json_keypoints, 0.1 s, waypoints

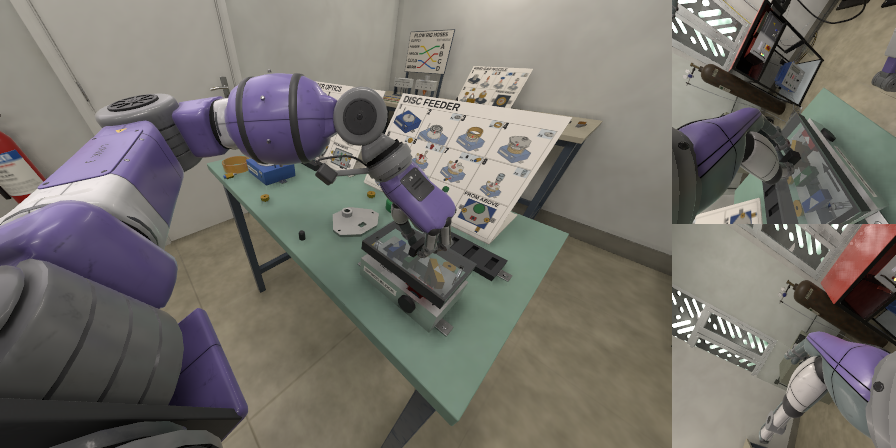R 454 -298 496, 96 27 5, 28 -95 -11, 96, tips 15 -12 123, 21 106 124, 4 106 125, -13 107 122. L 461 192 113, 34 0 -94, 1 100 0, 7, tips 15 -35 124, 24 -57 126, 6 -58 125, -10 -43 56. Base. Head 49 37. Camera 169 66 375, 52 60 -61, 76 -65 0
{"right": {"points": [338.6, -330.9, 490.2, 437.7, -242.6, 502.1, 470.0, -353.3, 489.4], "thumb": [14.9, -12.0, 123.1], "index": [21.1, 105.6, 124.2], "middle": [3.9, 106.3, 125.3], "ring": [-12.5, 106.7, 121.6]}, "left": {"points": [420.2, 192.1, 225.7, 461.5, 205.2, 113.0, 461.3, 178.0, 113.0], "thumb": [15.2, -35.3, 123.9], "index": [24.1, -57.4, 125.5], "middle": [5.7, -57.5, 125.4], "ring": [-9.8, -42.7, 55.7]}, "base": [0.0, 0.0, 0.000], "head": [0.863, 0.654]}

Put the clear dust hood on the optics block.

{"right": {"points": [338.5, -331.0, 490.2, 437.6, -242.7, 502.1, 469.9, -353.4, 489.4]}, "left": {"points": [420.7, 198.1, 224.0, 461.4, 202.0, 110.7, 460.9, 182.0, 111.6], "thumb": [16.2, -48.3, 119.6], "index": [22.7, -50.3, 123.1], "middle": [5.7, -51.7, 122.0], "ring": [-9.8, -42.1, 56.2]}, "base": [0.1, -0.2, 0.000], "head": [0.854, 0.654]}
